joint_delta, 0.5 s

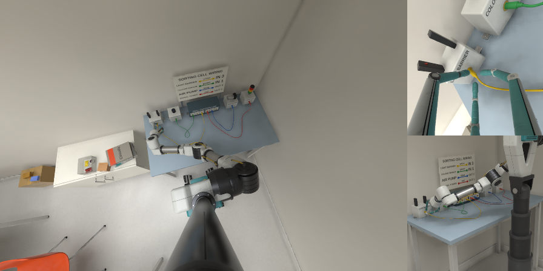R joints 41 -17 -85 49 -12 -67 -89, 652 252 48, 76 -2 -64, -64 1 -76, 30, tips 0 -22 200, 18 11 199, -18 11 199. Torso joints 480. Base. Camera 31 -15 1180, 35 -10 -93, -27 -96 0

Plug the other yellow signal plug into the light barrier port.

R469595502785465320460533t500484500i514508500m485508500 B500500500
